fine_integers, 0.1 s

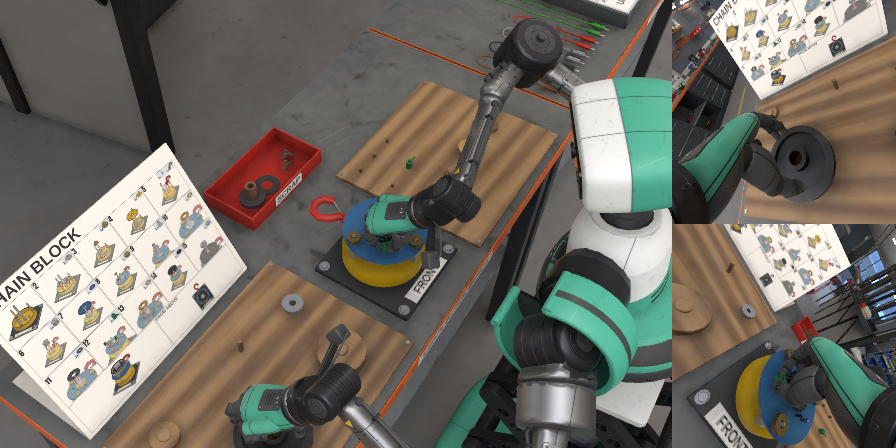R 403 112 994, 10 -20 -97, 94 34 3, 1, tips 17 36 124, 16 59 125, 6 45 63, -10 43 56, -22 42 51. L 376 492 967, 0 -1 -100, -95 -32 0, 74, tips 15 -2 124, 24 -91 125, 7 -91 125, -10 -40 66, -22 -40 60. Base. Camera 23 837 2048, 35 -53 -77, -83 -56 0
40302,11176,99439,16934,23981,-1568,115,1691,3563,12400,1573,5878,12514,637,4479,6270,-988,4303,5589,-2181,4170,5118,37558,49158,96736,25502,-18273,51,7438,1474,-175,12439,2413,-9096,12535,652,-9130,12514,-954,-4049,6618,-2166,-3958,5960,0,0,0

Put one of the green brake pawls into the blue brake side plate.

40318,11192,99557,16930,23981,-1571,29,1689,3556,12404,1572,5985,12519,633,4484,6266,-998,4329,5568,-2102,4086,5131,37563,49160,96738,25503,-18273,49,7448,1479,-184,12441,2410,-9114,12534,649,-9147,12516,-953,-4048,6625,-2154,-3959,5969,-6,-3,-2
